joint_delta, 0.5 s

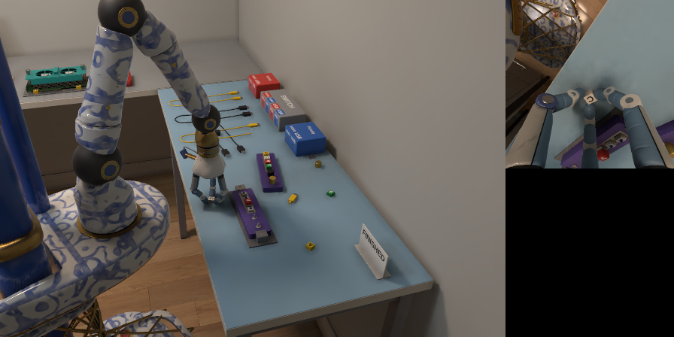R joints -5 14 -17 142 9 25 -4, 338 -53 16, 1 -1 -100, 96 -27 1, 18, tips 0 -17 147, 14 8 147, -16 9 147. Torso joints 485. Base. Camera -258 -909 806, 55 63 -55, 76 -66 1

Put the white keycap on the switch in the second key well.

R490475489494480529518484t500506498i497498498m505497498 B500500500
